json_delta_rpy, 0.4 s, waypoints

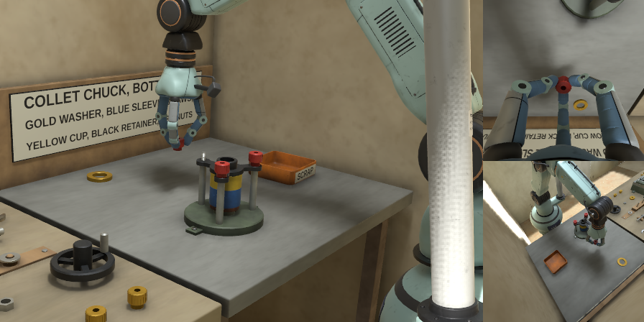R 513 58 110, 0 1 -100, 49 87 1, 19, tips 0 -18 146, 16 9 146, -15 8 146. Base. Camera -307 941 434, 57 -77 -29, -79 -61 6

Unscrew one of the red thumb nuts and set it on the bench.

{"arm": {"position": {"x": 0.5, "y": -0.2, "z": -64.4}, "rotation": {"roll": -0.5, "pitch": -0.3, "yaw": -38.3}, "grip": 0.03, "thumb": {"thumb_x": 0.0, "thumb_y": 10.1, "thumb_z": -3.8}, "index": {"index_x": -12.1, "index_y": -7.3, "index_z": -6.7}, "middle": {"middle_x": 12.6, "middle_y": -7.8, "middle_z": -6.7}}, "base": {"forward": -0.4, "left": 0.0, "turn_left": 0.0}}
